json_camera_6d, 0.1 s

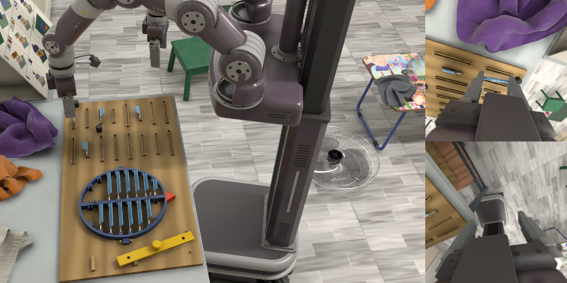R -171 -279 1650, -5 70 71, 12 -70 70, 94. L -408 -100 1475, -7 71 70, -30 -69 66, 53. Base. Camera 1072, 5 -70 -71
{"right": {"position": [-0.171, -0.279, 1.650], "rotation": [-0.991, -0.123, 0.052, 0.123, -0.701, 0.703], "gripper": 0.094}, "left": {"position": [-0.408, -0.100, 1.475], "rotation": [-0.953, 0.160, -0.258, -0.295, -0.687, 0.665], "gripper": 0.053}, "base": [0.000, 0.000, 0.000]}

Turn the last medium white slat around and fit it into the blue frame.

{"right": {"position": [-0.171, -0.279, 1.650], "rotation": [-0.991, -0.123, 0.052, 0.124, -0.701, 0.702], "gripper": 0.094}, "left": {"position": [-0.392, -0.081, 1.445], "rotation": [-0.768, 0.398, -0.502, -0.636, -0.567, 0.523], "gripper": 0.045}, "base": [0.000, 0.000, 0.000]}
